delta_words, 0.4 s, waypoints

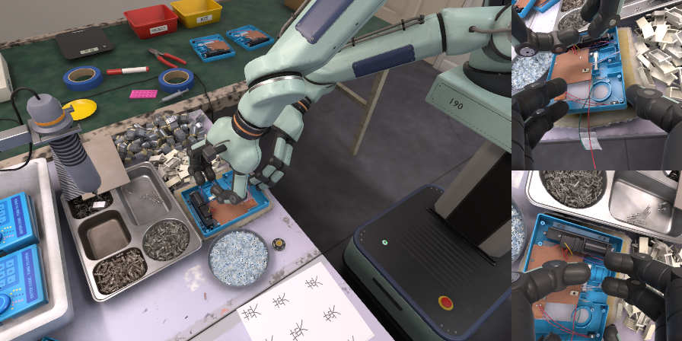R -86 516 407, -44 90 -3, -64 -29 72, 12, tips 0 -18 158, 15 16 160, -15 17 160. L -5 536 472, -58 58 -57, -55 24 80, 69, tips 0 46 177, 15 -44 178, -15 -47 178. Camera 582, 2 75 66, 100 -3 0

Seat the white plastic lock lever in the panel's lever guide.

R right 0 close 1t500500500i500500500m500500500 L right 0 tipaway 0 close 1t500499500m500501500
